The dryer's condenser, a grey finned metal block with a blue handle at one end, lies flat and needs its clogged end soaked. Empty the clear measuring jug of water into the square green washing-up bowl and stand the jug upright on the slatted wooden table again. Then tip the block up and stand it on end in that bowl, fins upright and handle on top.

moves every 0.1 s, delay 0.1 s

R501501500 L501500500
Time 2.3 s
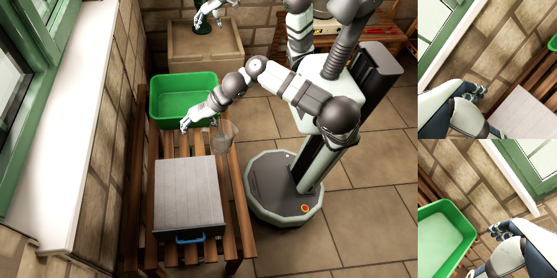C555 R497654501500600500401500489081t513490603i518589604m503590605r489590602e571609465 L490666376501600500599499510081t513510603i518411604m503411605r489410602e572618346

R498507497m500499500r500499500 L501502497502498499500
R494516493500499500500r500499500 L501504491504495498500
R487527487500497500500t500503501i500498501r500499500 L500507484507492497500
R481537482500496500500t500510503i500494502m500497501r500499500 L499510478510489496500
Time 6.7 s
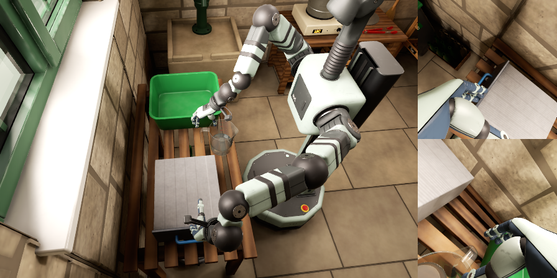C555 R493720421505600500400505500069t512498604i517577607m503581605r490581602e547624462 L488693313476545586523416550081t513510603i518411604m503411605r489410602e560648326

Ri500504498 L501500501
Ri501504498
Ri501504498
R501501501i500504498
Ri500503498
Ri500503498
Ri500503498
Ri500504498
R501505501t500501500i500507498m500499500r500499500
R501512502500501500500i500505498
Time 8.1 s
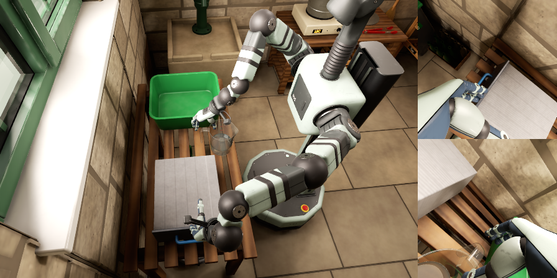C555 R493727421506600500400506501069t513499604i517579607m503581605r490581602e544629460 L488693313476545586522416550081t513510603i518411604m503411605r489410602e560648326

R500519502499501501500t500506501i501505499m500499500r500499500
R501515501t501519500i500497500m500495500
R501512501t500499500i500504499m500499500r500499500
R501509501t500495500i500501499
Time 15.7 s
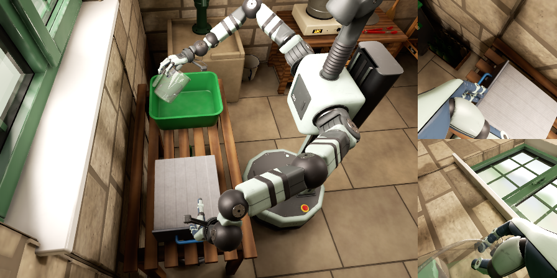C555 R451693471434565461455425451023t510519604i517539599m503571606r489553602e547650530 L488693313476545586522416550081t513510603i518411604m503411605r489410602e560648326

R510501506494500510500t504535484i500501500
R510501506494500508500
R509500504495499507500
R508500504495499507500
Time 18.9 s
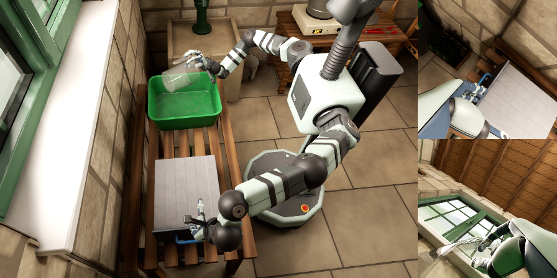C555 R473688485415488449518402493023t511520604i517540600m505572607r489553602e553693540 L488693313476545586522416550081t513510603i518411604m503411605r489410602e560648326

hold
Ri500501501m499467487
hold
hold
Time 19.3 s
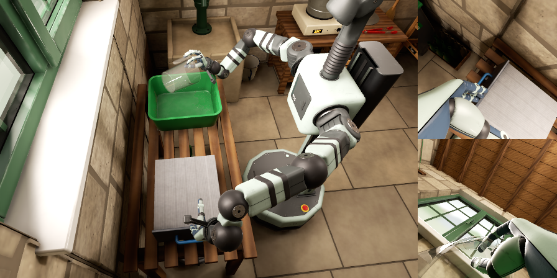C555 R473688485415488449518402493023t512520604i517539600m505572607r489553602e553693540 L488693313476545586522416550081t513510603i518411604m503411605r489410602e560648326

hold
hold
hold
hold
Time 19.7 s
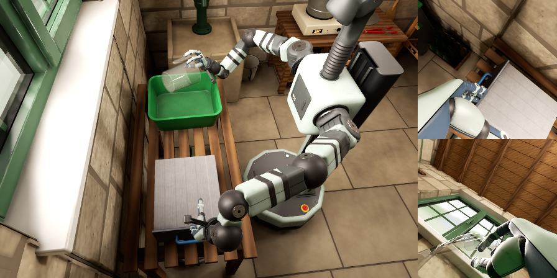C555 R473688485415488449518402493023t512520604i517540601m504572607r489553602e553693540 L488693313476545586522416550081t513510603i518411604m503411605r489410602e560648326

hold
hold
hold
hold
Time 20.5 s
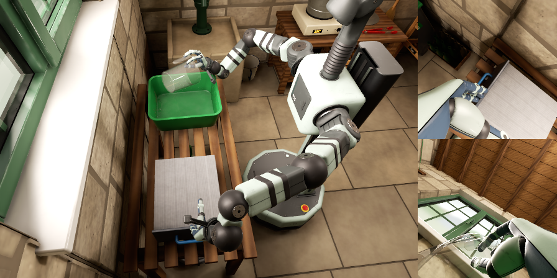C555 R473688485415488449518402493023t512520604i517540601m504572607r489553602e553693540 L488693313476545586522416550081t513510603i518411604m503411605r489410602e560648326

hold
hold
hold
hold
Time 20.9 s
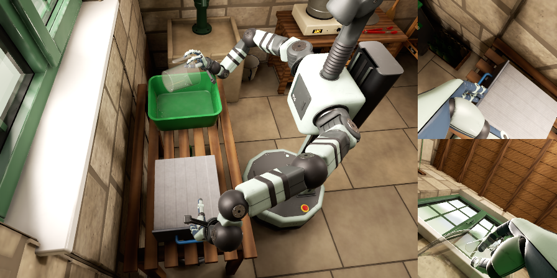C555 R473688485415488449518402493023t512521604i517540600m501572607r489553602e553693540 L488693313476545586522416550081t513510603i518411604m503411605r489410602e560648326

hold
Rt500532487i500501501
hold
hold
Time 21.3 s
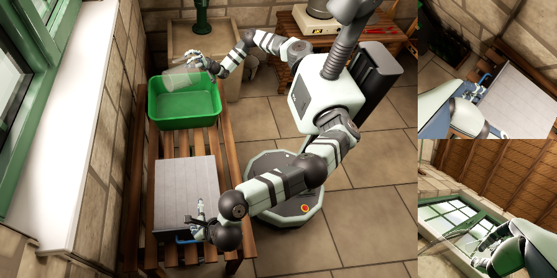C555 R473688485415488449518402493023t512521604i517540600m501572607r489553602e553693540 L488693313476545586522416550081t513510603i518411604m503411605r489410602e560648326

hold
Ri500499500r501501500
hold
hold
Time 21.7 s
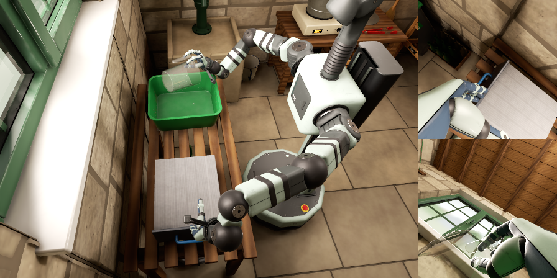C555 R473688485415488449518402493023t512520604i517541600m501572607r489553602e553693540 L488693313476545586522416550081t513510603i518411604m503411605r489410602e560648326

hold
hold
hold
Rt499532487
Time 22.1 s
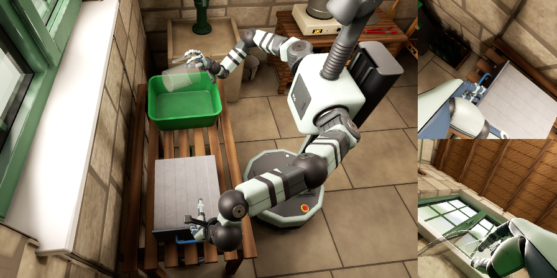C555 R473688485415488449518402493023t512520604i517540601m501572607r489553602e553693540 L488693313476545586522416550081t513510603i518411604m503411605r489410602e560648326

hold
hold
hold
hold
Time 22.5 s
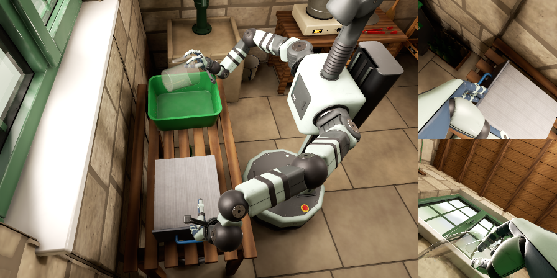C555 R473688485415488449518402493023t511520604i517540600m501572607r489553602e553693540 L488693313476545586522416550081t513510603i518411604m503411605r489410602e560648326

hold
hold
hold
hold
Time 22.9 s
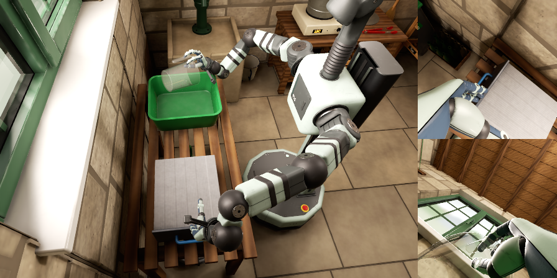C555 R473688485415488449518402493023t511520604i517540600m501572607r489553602e553693540 L488693313476545586522416550081t513510603i518411604m503411605r489410602e560648326

hold
hold
hold
R497499498502500498500
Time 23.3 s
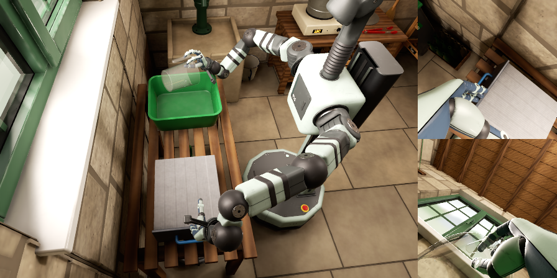C555 R473688485415488449518402493023t511520604i517540600m501572607r489553602e553693540 L488693313476545586522416550081t513510603i518411604m503411605r489410602e560648326

R493498494504500494500
R489496491507500490500e508486509
R486495489510500486500e511482511
R484494488511499485500
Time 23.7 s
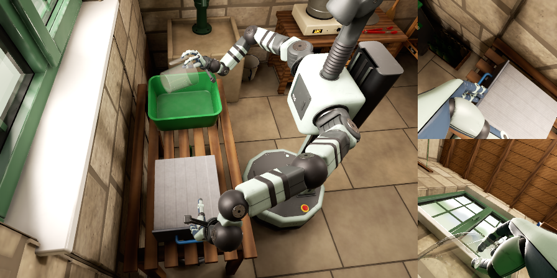C555 R470688483414498448509401487023t511520604i517540600m501572607r489553602e555689542 L488693313476545586522416550081t513510603i518411604m503411605r489410602e560648326

R483494488510499485500
R483495488510500485500
R483495487511500485500i500500499r500501501
R484494487511500485500
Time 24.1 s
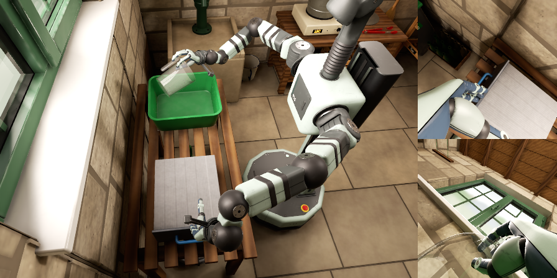C555 R462686478418526450487405472023t511520604i517540600m501572607r489553602e557680545 L488693313476545586522416550081t513510603i518411604m503411605r489410602e560648326

R484494488510500485500
R488497488510501485500
R493499488509503485500t501533487i500502501
R497500488508505484500
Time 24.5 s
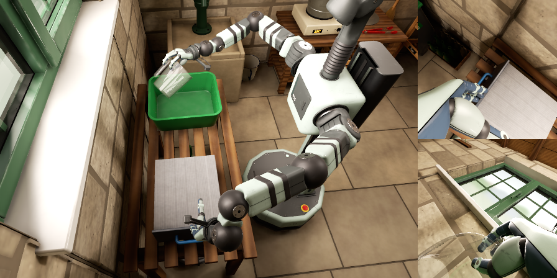C555 R455685472426552456466416458023t511520604i517539599m501572606r489554603e555672543 L488693313476545586522416550081t513510603i518411604m503411605r489410602e560648326

R499500488508507484500
R501501488507507485500
R501502489507507485500
R500502489508507484500
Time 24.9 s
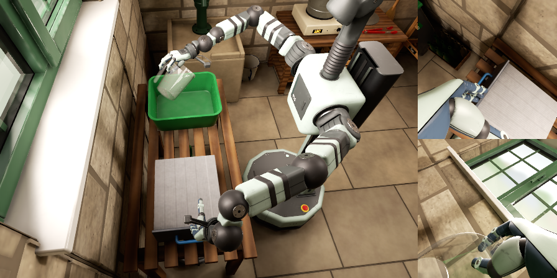C555 R454686467438572469444432453023t511521604i517540600m501572606r489554603e552664540 L488693313476545586522416550081t513510603i518411604m503411605r489410602e560648326

R499502489508506484500
R500502488507506484500e483480475
R500502489507507484500
R500502489508507484500
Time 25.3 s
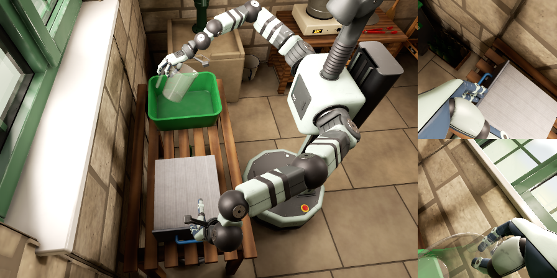C555 R454687462455588483425453453023t511521604i517540600m501572606r489554603e545654530 L488693313476545586522416550081t513510603i518411604m503411605r489410602e560648326

R501502488508507485500
R507503484506507486500
R514505480505507487500
R526507474503507489500
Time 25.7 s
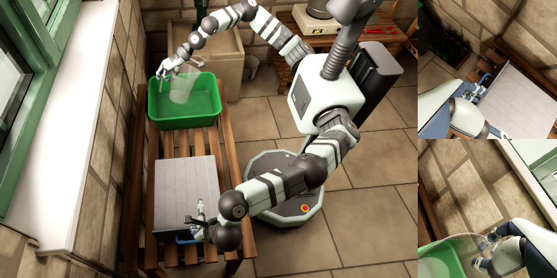C555 R455689457476597496412476459023t511521604i517540600m501572606r489554603e539645516 L488693313476545586522416550081t513510603i518411604m503411605r489410602e560648326

R535508468502508491500
R539508466502508492500
R540508466501508492500e494492471
R540509466501508492500e495492469
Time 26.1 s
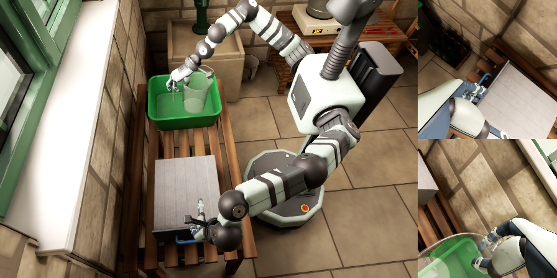C555 R469692443490599502406491468023t511521604i517541600m501572606r489554603e537639504 L488693313476545586522416550081t513510603i518411604m503411605r489410602e560648326

R539510467501508492500e501484464
R537513468501508492500e508479461
R533518471501508493500e507485463
R525528479500508496500e498499470
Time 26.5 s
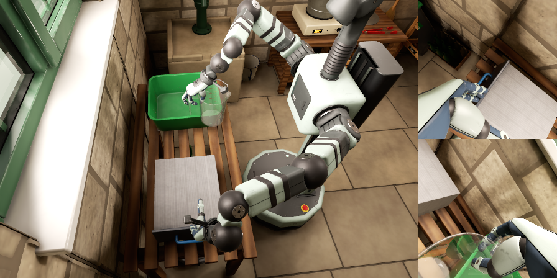C555 R486697428502600504402503480023t511521604i517541600m501572606r489554603e537633490 L488693313476545586522416550081t513510603i518411604m503411605r489410602e560648326

R516538486500507498500
R510543492500504499500
R506542496
R503540499499501500500
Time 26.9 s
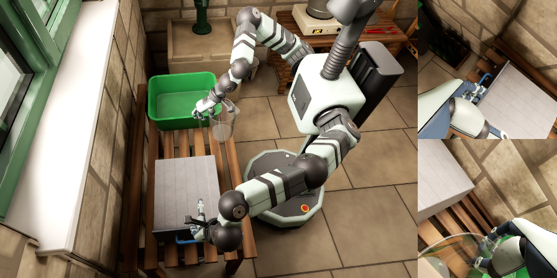C555 R494712421506600504401507490023t511521604i517541600m501572606r489554603e535636479 L488693313476545586522416550081t513510603i518411604m503411605r489410602e560648326

R501537500
R501530501
R501522501
R501511501
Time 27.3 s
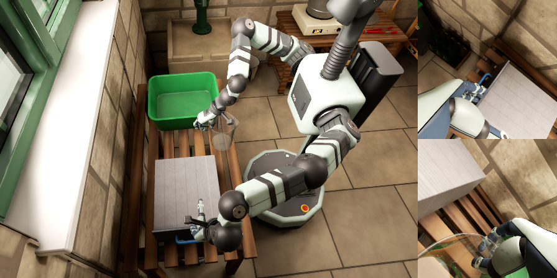C555 R495728420506600503401506491023t511521604i517541600m501572606r489554603e530644475 L488693313476545586522416550081t513510603i518411604m503411605r489410602e560648326

R501503501
hold
hold
R501506500501500500500
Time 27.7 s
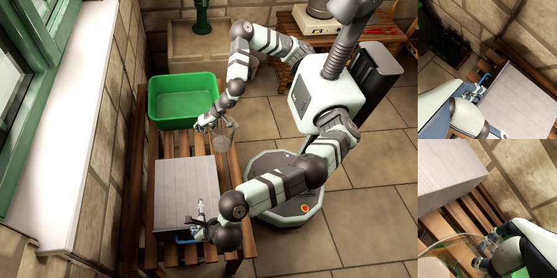C555 R495731420506600503401506491023t511521604i517541600m501572606r489554603e530645475 L488693313476545586522416550081t513510603i518411604m503411605r489410602e560648326

R501513500502500501500e497510493
R501515500502500502500t502532487r499500499e496512493
R501513500
R502510500
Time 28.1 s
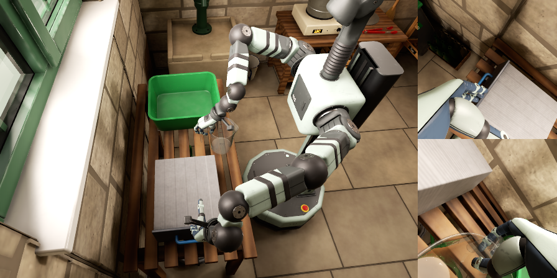C555 R495735420504600506401505491023t511521604i517541600m501572606r488554603e529648473 L488694313476545586522416550081t513510603i518411604m503411605r489410602e560648326

R501507501501500500500t501525491m503478494
R501504501t499509498m502491499
Rt499500500m500500501
Rt499499500i500501500m499500500r500501500
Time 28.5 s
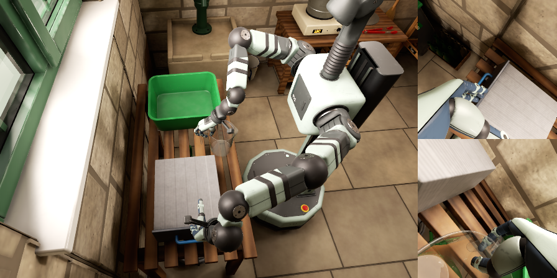C555 R495739420504600507401504491024t512521604i517541600m501573606r488554602e528650471 L488693313476545586522416550081t513510603i518411604m503411605r489410602e560648326

Rt499499500
Ri500502500m500500499r500502500
Rt500497500i500504501m500502500r500504500
Rt500492499i500515503m501506499r500510500
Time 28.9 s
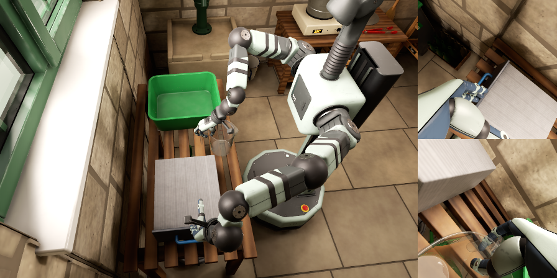C555 R495739420504600507401505491027t512519604i517542600m500575606r488554602e528650471 L488693313476545586522416550081t513510603i518411604m503411605r489410602e560648326

Rt501488500i500528505m502509499r500517500
Rt501488500i500535503m502509499r502517500
Rt501489500i500535498m502510499r503519499
Rt500490500i500532494m502507499r503520497
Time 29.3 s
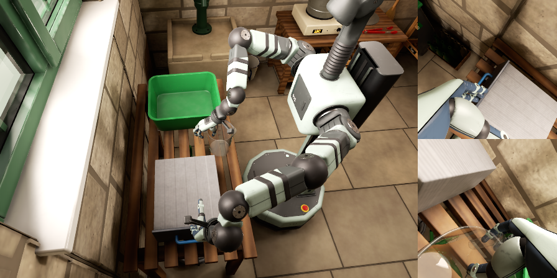C555 R495739420504600507401505491055t512508604i517566605m502586605r487570602e528650471 L488693313476545586522416550081t513510603i518411604m503411605r489410602e560648326

Rt500490500i500528492m503502500r505518496
Rm503498501r505515496
Ri498509496m503495502r503507498
Ri499497502m501495502r498494503
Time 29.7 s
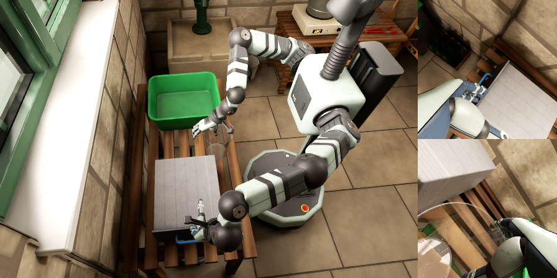C555 R495739420504600507401505491081t512496604i519600598m504594604r492592599e528650471 L488693313476545586522416550081t513510603i518411604m503411605r489410602e560648326

Ri499491505r499490504
Ri499487506m500495501r498491503
Ri499487505
Ri499488504m500496501
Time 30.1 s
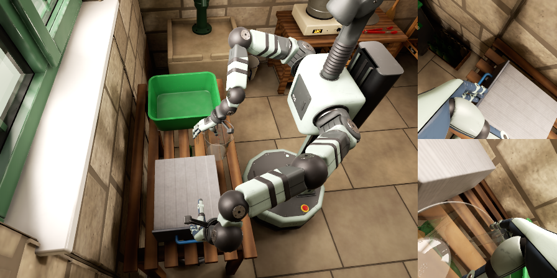C555 R495738420504600507401505491081t512495604i518595602m504591605r491586602e528650471 L488693313476545586522416550081t513510603i518411604m503411605r489410602e560648326

Ri500491502r499499500
Ri500492502m501496500
Ri500494501
Rm501497500
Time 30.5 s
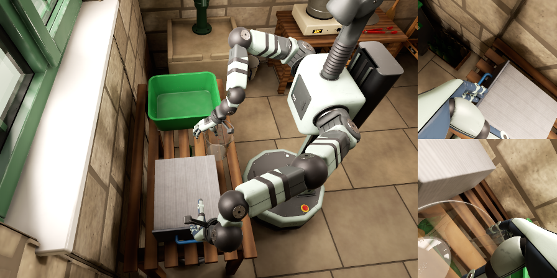C555 R495739420504600507401505491078t512496604i517583605m503589606r490584602e528650471 L488693313476545586522416550081t513510603i518411604m503411605r489410602e560648326

hold
Rt500498500i500501500m500499500r500502500
R500500500t500497500i500504500r500503500
R499499500t500498500r500502500
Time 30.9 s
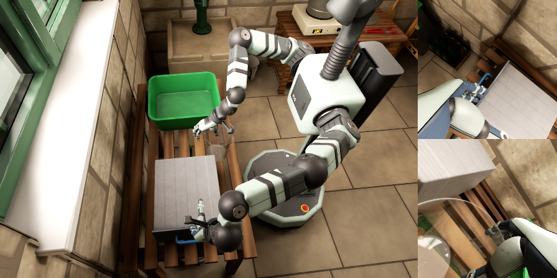C555 R495739420504600507401505491077t512495604i518580606m504588605r489584602e528650471 L488693313476545586522416550081t513510603i518411604m503411605r489410602e560648326

R498498500t500497499i500506498r500504500
R497497499t500497499i500505498m500501500r500504500
R498492499
R499485500m500502500
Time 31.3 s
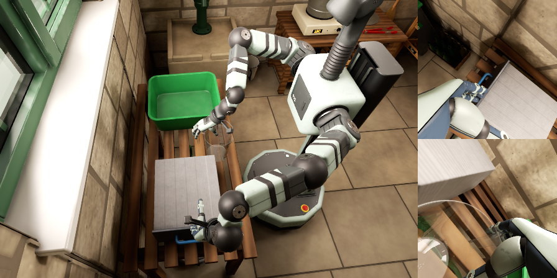C555 R494738420504600507401505491081t512491604i518587605m503588605r489589602e528650471 L488693313476545586522416550081t513510603i518411604m503411605r489410602e560648326

R500475501i500501500m500501500
R501467502
R501463505
R500462509
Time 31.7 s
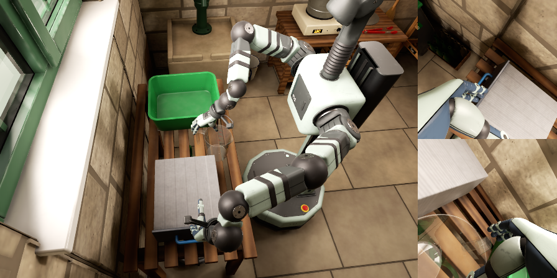C555 R493727419504600507401505491081t512490603i518590604m503589605r489590602e531643473 L488693313476545586522416550081t513510603i518411604m503411605r489410602e560648326

R500465521
R500470536e509485540
R500475544499499501500e509490548
R500481547499499503500e512493550
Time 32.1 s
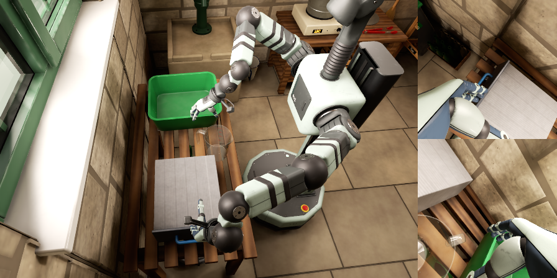C555 R493712428504600507401505491081t512490603i518589604m503589605r489590602e535635484 L488694313476545586522416550081t513510603i518411604m503411605r489410602e560648326

R500488550499499506500e514498553
R499496552498498508500
R498500552497497508500
R498501552497497509500
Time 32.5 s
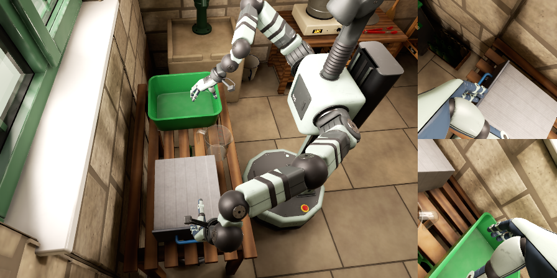C555 R492706450495600504401496488081t512490603i518589604m503589605r489590602e541634508 L488693313476545586522416550081t513510603i518411604m503411605r489410602e560648326

R498500552497497509500
R499500552497497509500
R498500552497497509500
R498500552498497509500
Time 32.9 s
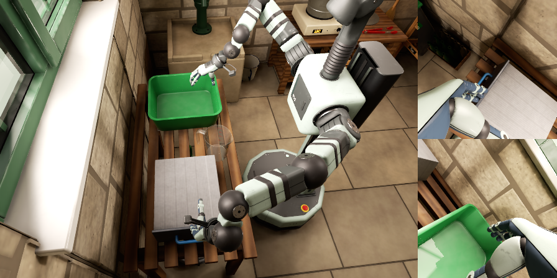C555 R490705473482598499403482484081t512490603i518589604m503589605r489590602e555644534 L488693313476545586522416550081t513510603i518411604m503411605r489410602e560648326

R498500553498498510500
R498501553497497510500 L501501500
R498501552497497509500 L501507498
R498500552498497509500 L501515495
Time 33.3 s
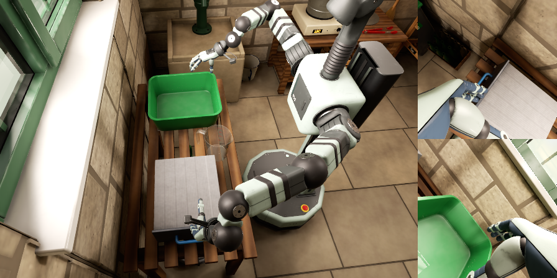C555 R489705496468595494407467481081t512490603i518589604m503589605r489590602e575667552 L488693313476545586522416550081t513510603i518411604m503411605r489410602e560648326

R498500552498497509500 L502525490
R498501552498497510500e532534500 L502533486
R497500552497497510500e526526498 L502538485
R497501552497498509500 L502539486
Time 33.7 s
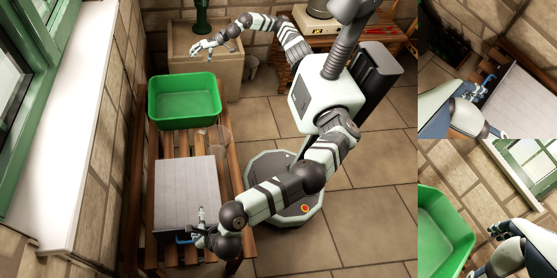C555 R487705519456589489414454479081t512490603i518589604m503589605r489590602e593686555 L489703309477545586522416550081t513510603i518411604m503411605r489410602e560654323

R498500545498498508500 L502532488
R499501536499498507500 L502523491
R500501521 L501512495
R501501508 L501504498
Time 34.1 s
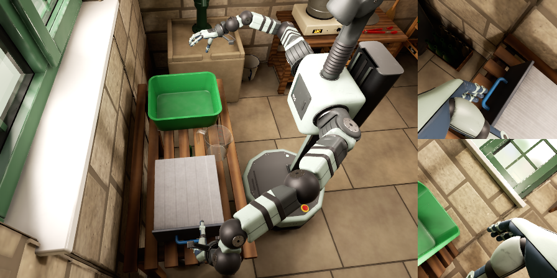C555 R486705539445582484421443478081t512490603i518589604m503589605r489590602e599692554 L489717304477545586523416550081t513510603i518411604m503411605r489410602e559663321

R501500501500500500500 L501501500
hold
hold
Lt502499500i500499500
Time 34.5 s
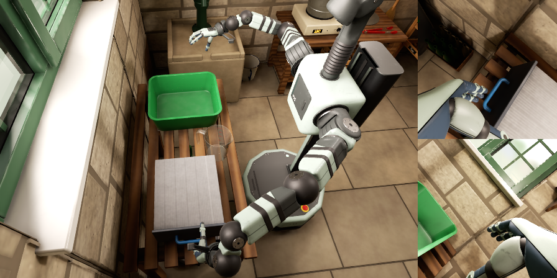C555 R486705541445582484421443477081t512490603i518589604m503589605r489590602e599693554 L489718304476545586522416550081t513510603i518411604m503411605r489410602e559663321

Lt523485502i501495498m500495499r500499500
Lt545460494i502481490m500484497r499491497
Lt548436477i504473482m500474491r498479490
Lt522424462i504477482m500469483r497476485
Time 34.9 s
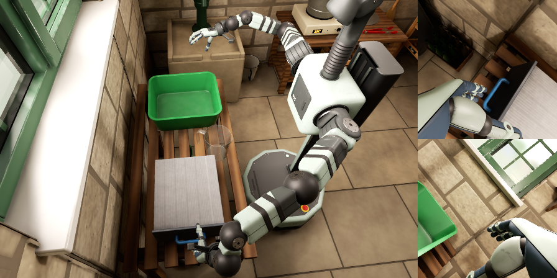C555 R486705541445582484421443477081t512490603i518589604m503589605r489590602e599693554 L489718304476545586522416550080t535497605i519405602m503405605r489407602e559663321

Lt493437464i503487488m500477484r497483488
Lt482462477i501495495m500488490r498491492
Lt487484490i500500499m500496496r499496496
Lt493496499i499511508m500504504r500499500
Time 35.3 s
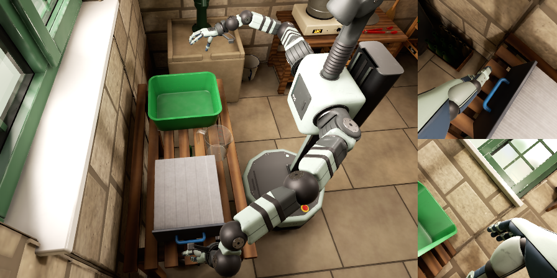C555 R486705541445582484421443477081t512490603i518589604m503589605r489590602e599693554 L489718304476545586522416550029t555419565i522382584m503373588r486384587e559663321

Lt500501501i498531511m501523513r501512508
Lt501503503i498542504m501542511r502533511
Lt503504503i498537496m501546502r503543505
Lt504504502i499520494m500532496r502538494
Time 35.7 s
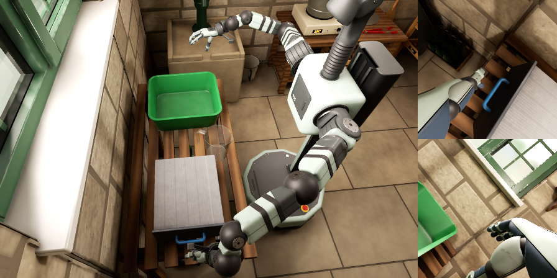C555 R486705541445582484421443477081t512490603i518589604m503589605r489590602e599693554 L489718304476545586522416550000t550416565i520411595m504396600r487396595e559663321

hold
Li500503498m500507497
hold
Li500501499
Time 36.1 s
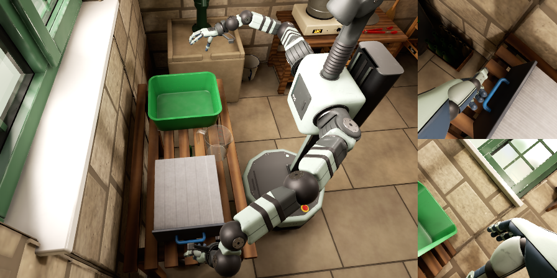C555 R486705541445582484421443477081t512490603i518589604m503589605r489590602e599693554 L489718304476545586522416550000t554419567i519432589m504428595r489434589e559663321

hold
hold
hold
hold
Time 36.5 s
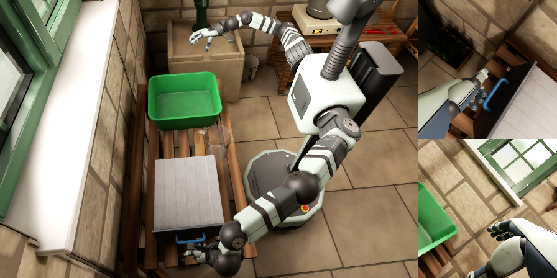C555 R486705541445582484421443478081t512490603i518589604m503589605r489590602e599693554 L489718304476545586522416550000t554420567i519433588m504430593r489434589e559663321

hold
hold
hold
hold
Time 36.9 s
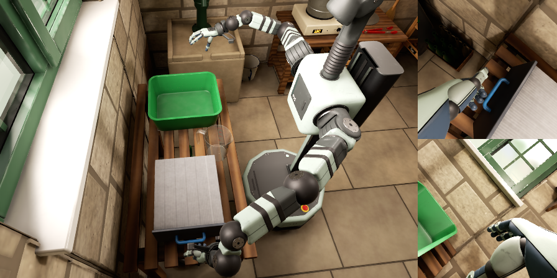C555 R486705541445582484421443478081t512490603i518589604m503589605r489590602e599693554 L489718304476545586522416550000t554420567i519433588m504430593r489434589e559663321

hold
hold
hold
hold
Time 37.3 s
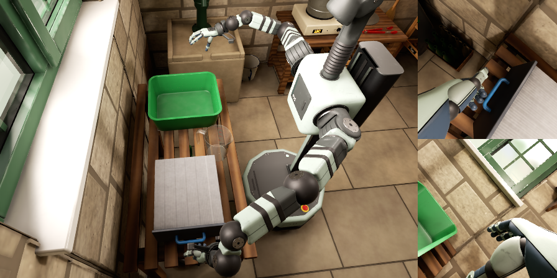C555 R486705541445582484421443478081t512490603i518589604m503589605r489590602e599693554 L489718304476545586522416550000t554420567i519433588m504430593r489434589e559663321

hold
hold
hold
hold
